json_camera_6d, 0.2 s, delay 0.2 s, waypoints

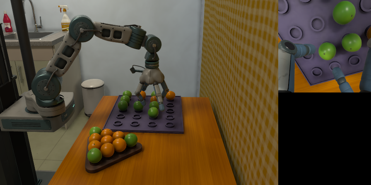R 59 39 1196, 2 93 36, 96 -13 26, 58, tips 0 -38 157, 124 0 138, 0 38 158, -124 0 138. Base. Camera 580, -3 -93 -37
{"arm": {"position": [0.059, 0.039, 1.196], "rotation": [-0.292, -0.338, 0.895, 0.956, -0.127, 0.264], "gripper": 0.058, "thumb": [0.000, -0.038, 0.157], "index": [0.124, 0.000, 0.138], "middle": [0.000, 0.038, 0.158], "ring": [-0.124, 0.000, 0.138]}, "base": [0.000, 0.000, 0.000]}

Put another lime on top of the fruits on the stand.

{"arm": {"position": [0.064, 0.045, 1.203], "rotation": [-0.287, -0.346, 0.893, 0.957, -0.136, 0.255], "gripper": 0.058, "thumb": [0.000, -0.038, 0.157], "index": [0.124, 0.000, 0.138], "middle": [0.000, 0.038, 0.158], "ring": [-0.123, 0.000, 0.138]}, "base": [0.000, 0.000, 0.000]}
